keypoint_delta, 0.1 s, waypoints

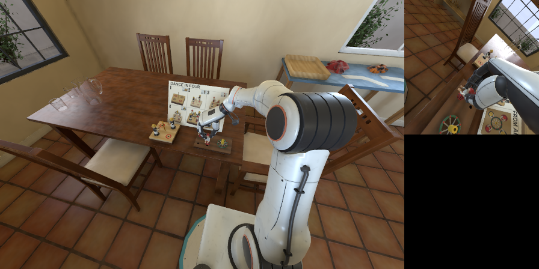R 34 613 523, 0 100 0, -100 0 6, 11, tips 21 47 177, 34 79 178, 9 80 178, -14 58 90, -30 56 81. Camera 1487, 0 76 65, 100 0 0

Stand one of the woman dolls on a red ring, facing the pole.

R482478503489500496512500503t500503499i500498500m500498499r500500500l500500499
